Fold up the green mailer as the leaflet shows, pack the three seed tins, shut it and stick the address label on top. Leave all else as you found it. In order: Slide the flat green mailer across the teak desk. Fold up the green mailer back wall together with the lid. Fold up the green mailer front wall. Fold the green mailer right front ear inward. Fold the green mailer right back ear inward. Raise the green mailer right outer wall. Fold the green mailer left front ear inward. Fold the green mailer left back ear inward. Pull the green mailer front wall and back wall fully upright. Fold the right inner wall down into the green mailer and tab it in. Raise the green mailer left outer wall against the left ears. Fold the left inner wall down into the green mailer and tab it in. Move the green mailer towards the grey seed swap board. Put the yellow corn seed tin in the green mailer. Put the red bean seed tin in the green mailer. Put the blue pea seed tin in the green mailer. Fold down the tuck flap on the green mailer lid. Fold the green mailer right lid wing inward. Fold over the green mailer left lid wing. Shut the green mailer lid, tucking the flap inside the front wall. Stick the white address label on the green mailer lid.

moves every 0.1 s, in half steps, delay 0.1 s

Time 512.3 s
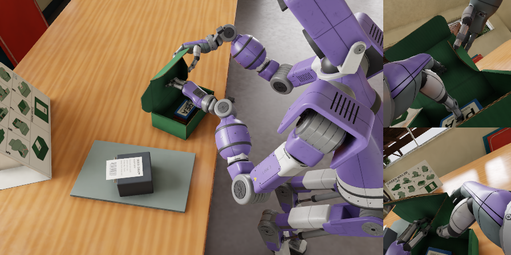C547 R498702523457550425413500550048t515514624i521578625m504577626r488578622e600713518 L497720502442567545554574459096t517507623i521395625m504394625r487393622e553724398

R494502500t500499500i500495500m500494500r500495500
R490502501i500495500m500494500r500495500
R490502501i500495500m500501499r500495500
R490502499i500495500r500495500
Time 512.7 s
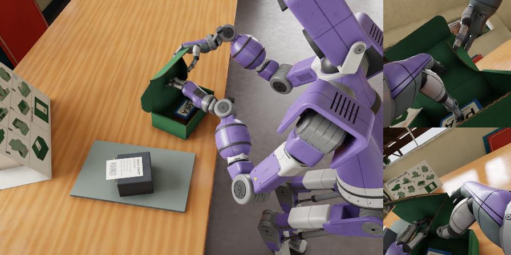C547 R498702523457550425413500550045t515513624i521573625m504572626r488573622e599712518 L497720502442567545554574459096t517508623i521395625m504394625r487393622e553724398

R490502499i500495500r500495500
R490502501i500495500r500495500
R490502501t500506500i500499500r500498500
R490502501t500511499i499498499m501498500
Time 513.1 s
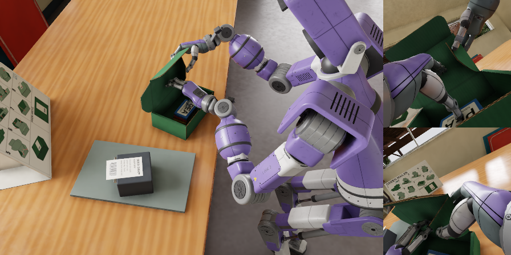C547 R496702523457550425413500550045t515511624i521567626m503575625r488567622e598712518 L497720502442567545554574459096t517508623i521395625m504394625r487393622e553724398

R490502501t500512499m501497500r500499500
R490502501i500496499m500497500
R490502501i500495499m500497500r500498500
R490502501i500494499m500497500r500497500
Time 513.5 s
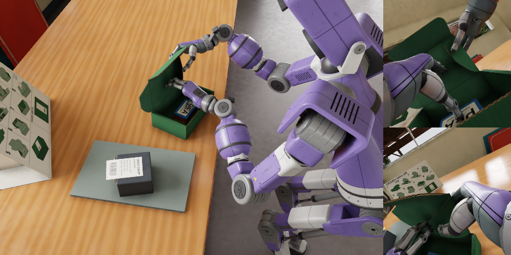C547 R494702523457550425413500550035t515519624i521566625m504572625r488566622e597711518 L497720502442567545554574459096t517508623i521395625m504394625r487393622e553724398

R490502501t500506500
R492500501t500508499i500496500m500497500r500498500
R494500500t500510499i500496500m500497500r500498500
R496502500t500511498i500494499m500496499r500497500
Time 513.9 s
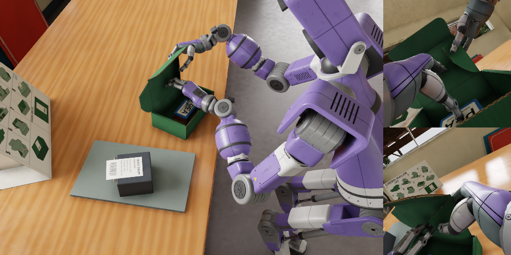C547 R493702523457550425413500550027t515522624i521561625m504568625r488562622e596710518 L497720502442567545554574459096t517508623i521395625m504394625r487393622e553724398

Rt501511498i500492498m500496499r500497500
Rt501510498i500492498m500496499r500497500
Rt501510498i500492498m500496500r500497500
Rt501510498i500492498m500496500r500497500
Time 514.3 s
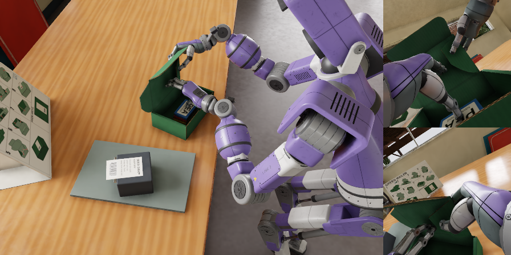C547 R492702523457550425413500550016t515529623i521557624m504564624r488559622e596710518 L497720502442567545554574459096t517508623i521395625m504394625r487393622e553724398

R498502502500498500500t500510497i499492498m500496500r500497500
Rt500510497i499492498m500496499r500497500
Ri499492498r500497500
Rt500510497m500497499r500497500
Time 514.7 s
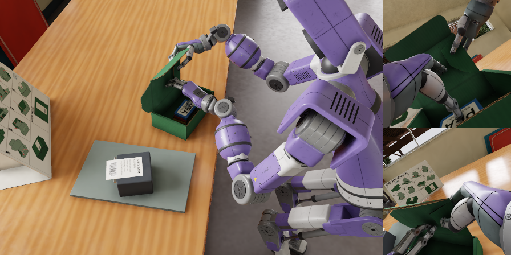C547 R492702523458550425413500549007t515534623i520553624m504559624r488555622e595710518 L497720502442567545554574459096t517508623i521395625m504394625r487393622e553724398

Ri500492497m500498500
R500502500t500512497i500491497m500498500r500498500
Rt501515495i500489496m500498500r500496498
Rt501518494i499487495m500497500r501495498
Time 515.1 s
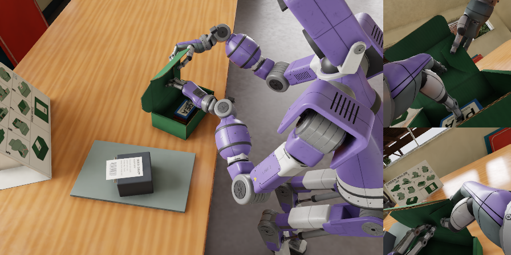C547 R493702523457550425413500549005t515534623i521552625m504555623r487553622e596710518 L497720502442567545554574459096t517508623i521395625m504394625r487393622e553724398

Rt501520492i498486494m500497499
Rt502523492i498484494m500496499
Rt502524491i499484493m500496499r500495498
Rt503526490i501482492
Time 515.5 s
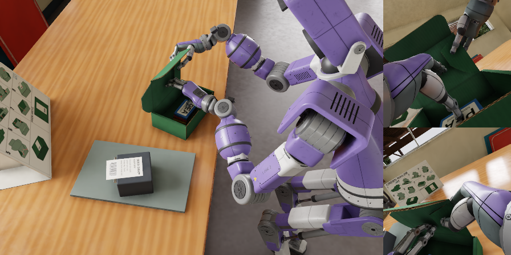C547 R493701523457550425413500549003t514534623i517551625m504553623r488552622e595710518 L497720502442567545554574459096t517507623i521395625m504394625r487393622e553724398

Rt504527489i502481491
Rt504528488m500496498r501494497
Rt501518494i498488494m500497498r501496498
Rt499505499i498497499m500499500r500499500
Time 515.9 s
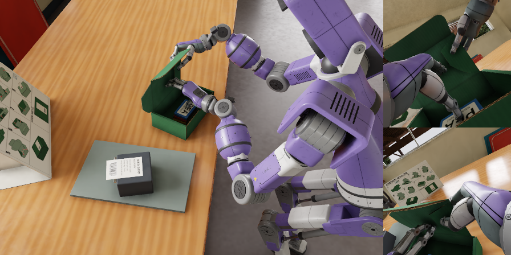C547 R493702523457550425413500549003t515534624i521551625m504552623r487552622e596710518 L497720502442567545554574459096t517508623i521395625m504394625r487393622e553724398

Rt499500500i499501500m500501500r500501500
Rt500499500i500502500m500502500r500502500
Rt500499500i499502500m500503500r500503500
Rt500498499i499503500m500503500r500503500
Rt500494500i500508500m500508501r500509500
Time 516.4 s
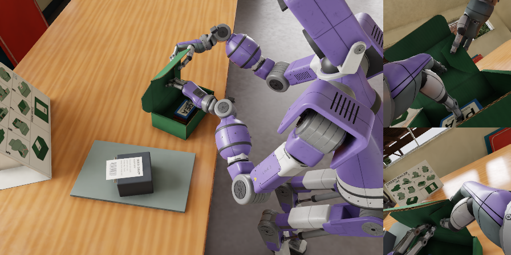C547 R493702523458550425413500549008t515531624i519554626m504554623r487554622e595710518 L497720502442567545554574459096t517507623i521395625m504394625r487393622e553724398

Rt500488500i501516500m500513502r500514500
Rt500481500i501522500m500517501r500517500
Rt501477499i501519500m500519501r501517500
R498500502t502475498i501515500m500519500r501519499 Lt500504498i500502500m500502500r500501500
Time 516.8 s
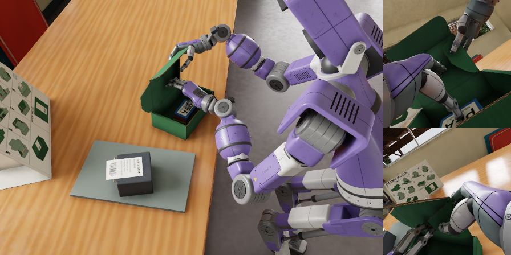C547 R493702523458550425413500549043t514514624i520574626m504571625r487572622e596710518 L497720502442567545554574459096t517507623i521395625m504394625r487393622e553724398

R520490521t502476497i501516500m500514501r501515500 L498506500t499495500i500507501m500507500r500507500
R550476546t500477496i500514500m500515500r500516500 L500488498t498490501i500511500m500512500r500512500
R569468557502500500500t501489499i500516499m500517500r500518500 L515464491m500513500r500512500
R577462554506500504500t500500501i500511499m500516499r500513499 L536444479t499490501i500504498m500512500r500512500
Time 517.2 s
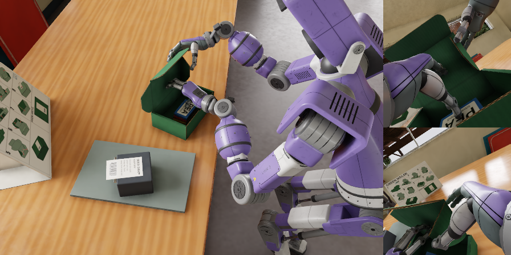C547 R500699530457550425413500549095t515483621i521594626m504593626r488594622e601710523 L497718502441567545554574459080t515501624i521407627m504403625r487403622e553724398

R569468535515498509500t500505502i500507499r500508499 L552440472t500498498i500507499m500512500r500512500e503502486
R559476513523496514500t499505502r500505500 L560438467t500499498i500512500m500512500r500512500
R550484496529494516500i500503499 L551444460496504498500t500494499i500512500m500506500r500506500
R539490485529494516500 L534454453492510495500t500489500i500505500m500505500r500505500
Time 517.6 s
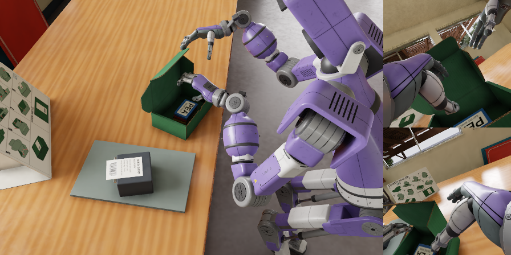C547 R513693536455556430413489548096t516486623i521603625m504605625r488605622e609711526 L507707496441567545553574460063t515495624i521415625m504417625r487417622e554725396

R532492479529494518500e533522485 L510464447487516491500t500498500m500501500r500503500
R528494476529496518500 L484476447483522489500t500494500i500505500m500504500
R526496474529496518500 L468484450481524489500t500498500i500502500m500502500
R524498474529494518500 L464486453481524487500t500494500i500503500e428434427
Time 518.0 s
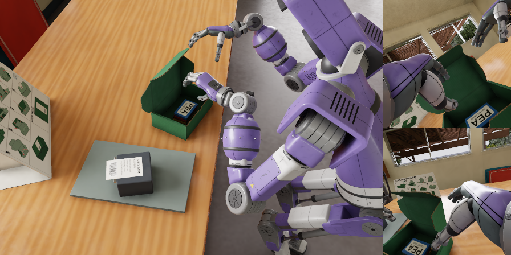C547 R521691531448565445415465539096t515488623i521606624m504606625r488607622e619717523 L509699484452575545551566445048t515486624i521423625m504422625r487422622e542717383

R526498472529494518500 L460488453481526487500t500499500i500499500m500499500e432424425
R526498472529496516500 L458490455481524487500e446424428
R526498472529496516500 L458490455481524487500e455422435
R524496474529494518500 L460492455481524487500
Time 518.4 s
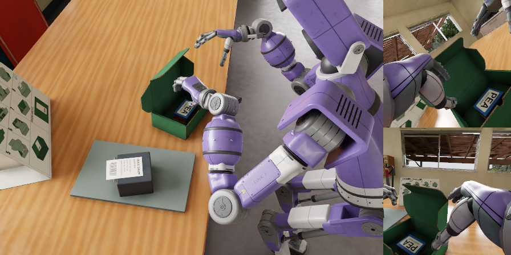C547 R526690526441569459419446525096t515488623i521606624m504606625r488607622e627720519 L501697474467585540544552427046t515484624i521423625m504422625r487422622e529701367

R524498474529494518500 L458492453481526487500m500501500
R526498472529496518500 L458490455483526485500
R526500472529496518500 L458490457483524485500
R524500472529494516500 L458492457481524487500
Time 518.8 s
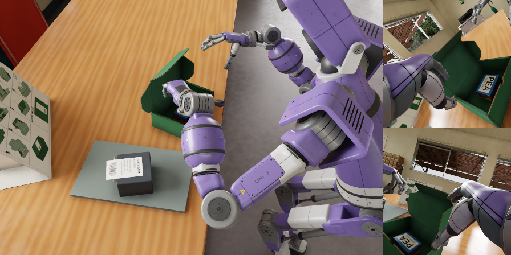C547 R532690520433569473427432508096t515488623i521606624m504606625r488607622e635723515 L492695463482593532533537413046t515484624i521423625m504423625r487422622e523686359

R526498472529494516500 L458492455481524487500
R526498474529496518500 L460492457483524487500
R510504475521502512500e518512471 L466494471493510485500
R490510477508508503500e493518462 L471496486504490480500
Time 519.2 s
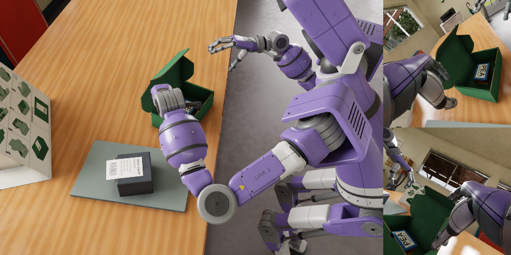C547 R536689515426565484435424491096t515488623i521606624m504606625r488607622e641724512 L484694454494597523521524405046t515484624i521423625m504423625r487422622e521681359

R480512477500512500500e479518460 L472498496512478477500
R478512480500512500500e479516458 L472498498514474477500
R480512479500512498500 L474498498514474477500
R480512477500514498500 L474496498514474477500
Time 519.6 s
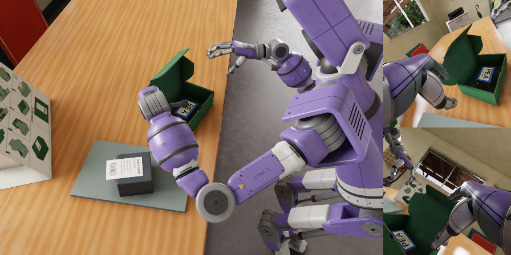C547 R532692510424564494436424494096t515488623i521606624m504606625r488607622e637728500 L478692453508595531539525411046t515484624i521423625m504423625r487422622e521681360

R478512478498514498500e483512457 L474498498514474477500
R478512480500512500500e490508471 L474498498514474477500
R480514479500512500500e492506477 L476498498514474477500
R480514479500514498500e492506475 L476498498514474479500
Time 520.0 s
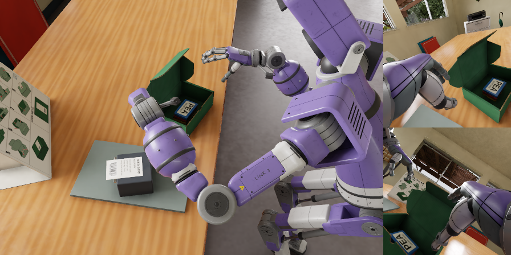C547 R528695506424565501435424501096t515488623i521606624m504606625r488607622e634730493 L472692453518588543560525424046t515484624i521423625m504423625r487422622e521683360

R478512478500514498500e488504473 L474498496514474479500
R478512478500512500500e488504473 L474498496514474479500
R478512480500512500500e488504471 L476498498514474477500
R480512479500514500500e488502471 L476498498514476477500
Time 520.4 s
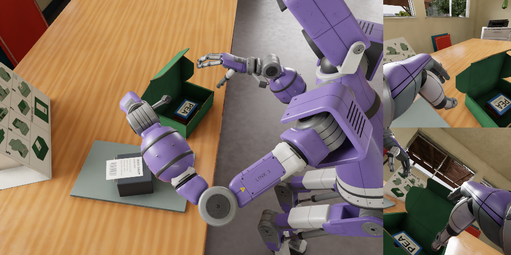C547 R523697502425566508435425508096t515488623i521606624m504606625r488607622e631731487 L467691453523579557578520440046t515484624i521423625m504423625r487422622e522684359

R480512479500514498500e488502471 L474500498514476479500
R478512478500512498500e486500469 L474502500514476479500
R478512478502512500500e486500469 L472502504516474477500
R478514480500514500500e486500469 L469504509516474477500
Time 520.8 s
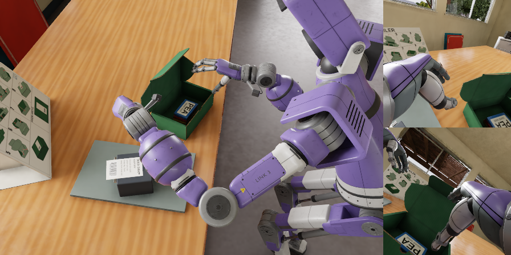C547 R519700498427566515435425514096t515488623i521606624m504606625r488607622e629731482 L462690453524570568589513455046t515484624i521423625m504423625r487422622e522685360

R480512479500514500500e486500471 L462508523516480479500
R478512480500512498500e484498473 L451514542517484481500
R478512480500512498500e484496473 L443524561515490485500
R478512478500512500500e484496473 L440530575513498493500
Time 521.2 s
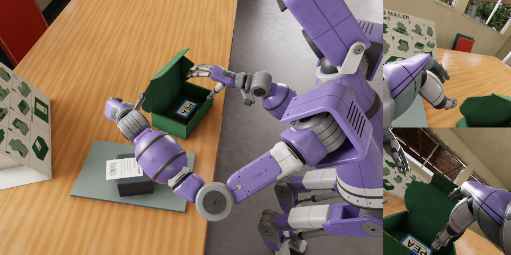C547 R514703494429567523436426520096t515488623i521606624m504606625r488607622e625731475 L453691459523556579596501471046t515484624i521423625m504423625r487422622e520688367

R485510485500510500500e488498481 L459524559
L484510523502500502500
R500498498
L500498500
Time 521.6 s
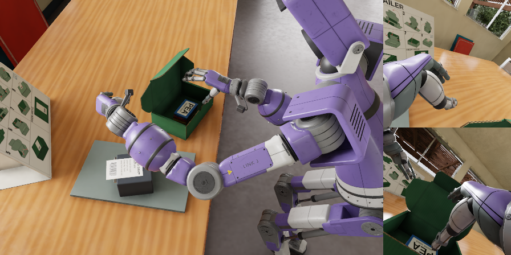C547 R511704491431567527438426525096t515488623i521606624m504606625r488607622e623731471 L445696470525550583596499471046t515484624i521423625m504423625r487422622e517689382

R500500500 L500500500500500500500
hold
L500500500
R502500500
hold
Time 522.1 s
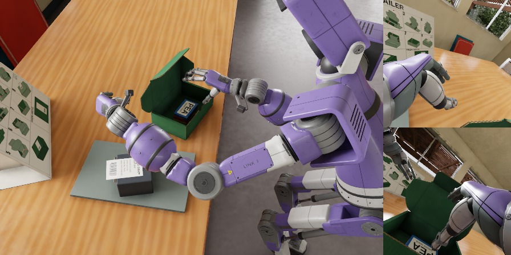C547 R511704491431567527438426525096t515488623i521606624m504606625r488607622e623731471 L445696470525550583596499472046t515484624i521423625m504423625r487422622e516689382

R502500500
hold
hold
R467522517e481500544 L507504508
R434544533e462496581 L511510515
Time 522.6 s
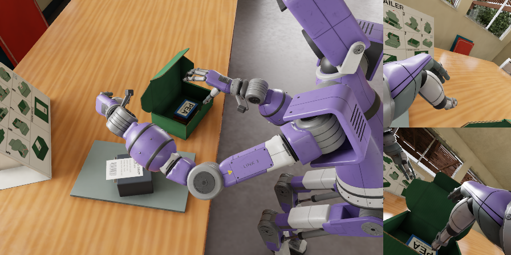C547 R512704491431567527438426525096t515488623i521606624m504606625r488607622e623731471 L445696470525550583596499472046t515484624i521423625m504423625r487422622e516689382

R431552540e462492581 L514514519
R442552533e471490566 L513514517
R464542521e484492547 L513510515
R479534514e491494535 L513510515
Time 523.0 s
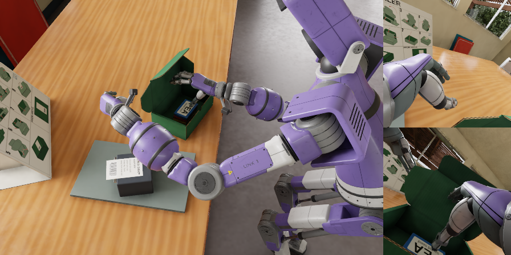C547 R498715498431567528438426525096t515488623i521606624m504606625r488607622e616729487 L448698474525550583596499472046t515484624i521423625m504423625r487422622e517691382

R490526505e500496522 L513510517500500502500
R498520500e503498516 L513510517
R500522500e505500512 L513512517
R498526502t501497499e505500508 L515514515
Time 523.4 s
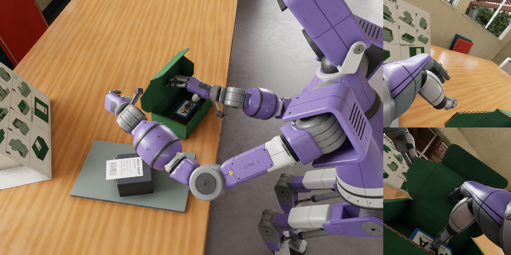C547 R496719499431567527438425525096t515491624i521606624m504606625r488607622e615728493 L451700477524550583596501472046t515484624i521423625m504423625r487422622e518693383

Rt501494498e504500502 L522508502
R496522504t502491497 L529504488500504500500
Rt501488496 L535502483502510500500
Rt501486496 L535502487500516500500
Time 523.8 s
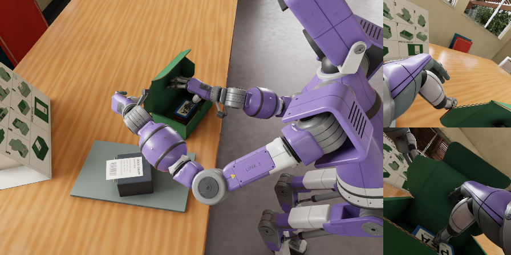C547 R496720499431567527437426525094t514496625i521606624m504606625r488607622e615728495 L456702477525550583596501471045t515483624i521423625m504423625r487422622e520695380

Rt502484495 L536502495500520500500
Rt502483495r499500499 L536502503500520500500
L537502511500518500500
Rt502483494 L537502517500516498500t499505501
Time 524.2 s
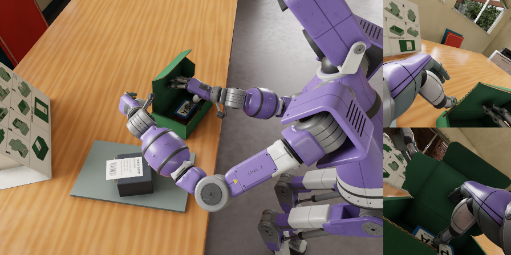C547 R496720499431567527438425524096t514495625i521606624m504606625r488605622e615728495 L466702476537550578590501457042t515480624i521423625m504423625r487422622e522696377

Rt504481493r499502500 L536502523500510498500t500506501
Rt503480492m501501501 L534502529500506500500t501508501
Rt503478491r499503500 L529502532
Rt503477490r499503499 L523502532t502505500
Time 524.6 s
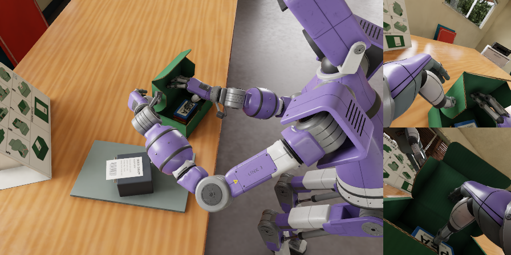C547 R496720499431567527438425524096t515495625i521606624m504606625r488605622e615728495 L473702480542550576587501451044t514483624i521423625m504423625r487422622e522697377

Rt503476490m500501500 L519502533
Rt503475489 L516500529
Rt503474489 L512500519t502500500
Rt502474488r500501500 Lt502499500
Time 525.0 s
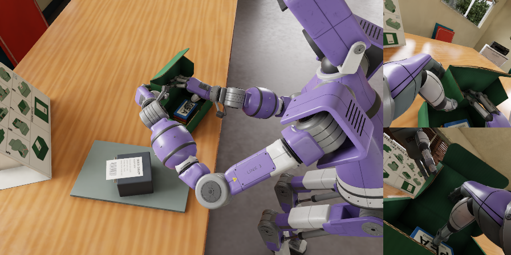C547 R495720500431567527438426525096t515494625i521606624m504606626r487607621e615728495 L478702487542550576587501451049t514487624i521423625m504423625r487422622e523698380

Rt502473488 Lt501495500i500502500m500501500
Rt502472487 Lt501492500i500504500m500502500r500506500
hold
Rr501501500 Lt501492499i500506499m500504499r500506500
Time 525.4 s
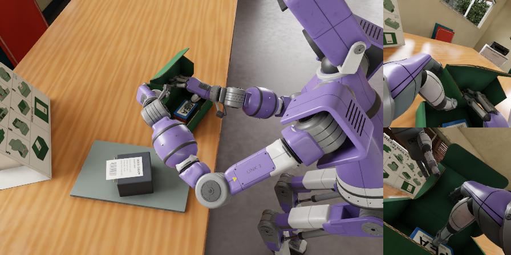C547 R495720500431567527438425525096t515492624i521606624m504606626r487607621e615728495 L478702487542550576587501451046t515485624i521423625m504423625r487423622e523699381

L498502504t501492499i500507499m500505499r500502499
Rt502474488m500500499r501501500 L496502506t501491499i500508499m500506499r500503499
L495502508t500491499i500508499
Rt502475489 L497500508t500491499i500508499m500505500r500501500
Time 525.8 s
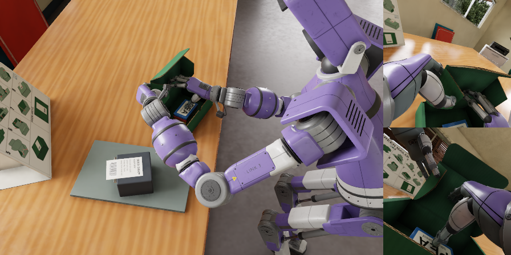C547 R495720500430566527438425525096t515492624i521606624m504606626r487607622e615728495 L478702487542550576587501451037t515479624i521427625m504427625r487427621e523699381

Rr501501500 L497500508t500490498i500508499m500505499r500501500
Rt503476489 L495500508t501490498i500509499m500506499r500501500
L495500510t501490498i500509498m500506499
L497502510t501490498i500509498m500506499r500501500
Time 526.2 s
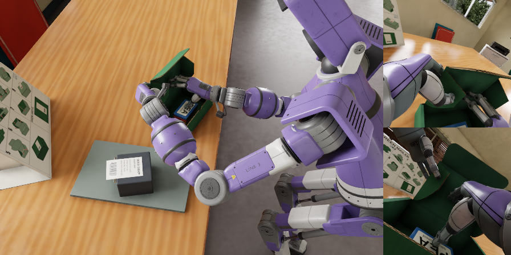C547 R495720500430566527438425525096t516492624i521606624m504606625r488607622e615728495 L477702489542550576587501451023t515471623i521434625m504433624r487428621e522698383

Rt503476489 L497502508t501489497i500509498m500505499r500502500
Rt502477490 L497500508t501489497i500509498m500505499
L497500510t501489497i500509498m500505499r500502500
Rt503478490r500500499 L497500510t501490497i499509497m500505499r500502500
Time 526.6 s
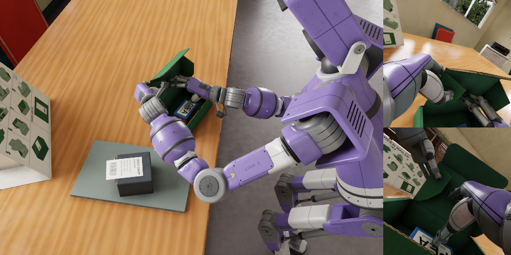C547 R495720500430566527438425525096t516492624i521606624m504606625r488607622e615728495 L476702490542550576587501451012t515465622i521439624m504438623r487430621e522698384

L495500508t501490497i499509498m500505500r500502500
Rt503478491 L495500508t501490497i500509498m500504500r500502500
Rt503479491 Lt501488496i500508498m500504499r500502500
R502522500 Lt502485495i500509497m500504499r500502500
